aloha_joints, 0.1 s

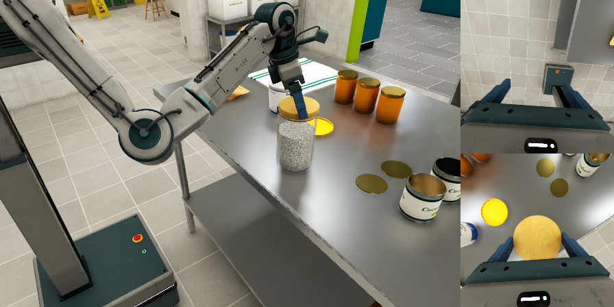R joints 23 47 98 38 -104 34, 579 -550 1086, 27 -16 -95, -52 -86 0, 97. L joints -17 144 122 132 -48 25, 452 378 1251, 0 0 -100, 0 -100 0, 110. Torso joints 879. Camera 65 -1079 1459, 41 70 -58, 84 -54 -5
[-0.304, 2.516, 2.129, 2.296, -0.846, 0.430, 1.00, 0.399, 0.815, 1.716, 0.668, -1.807, 0.590, 0.88, 0.879]

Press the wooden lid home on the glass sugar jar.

[-0.300, 2.512, 2.133, 2.291, -0.847, 0.434, 1.00, 0.420, 0.824, 1.725, 0.681, -1.836, 0.594, 0.79, 0.879]
